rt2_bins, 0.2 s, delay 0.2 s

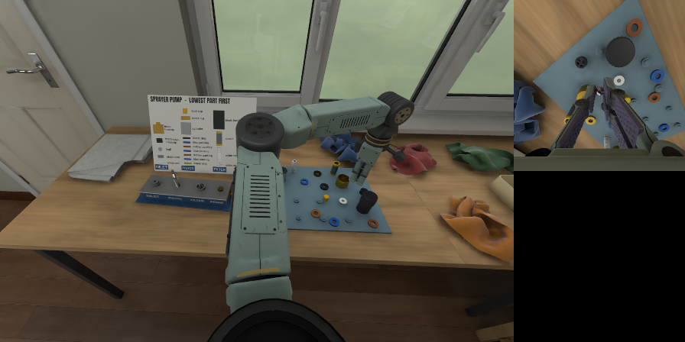R 776 -210 835, 0 -1 -100, -90 44 -1, 13. Base. Camera 236 18 1320, 70 16 -69, 22 -98 0

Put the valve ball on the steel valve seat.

0 122 165 130 128 129 132 242 128 128 128
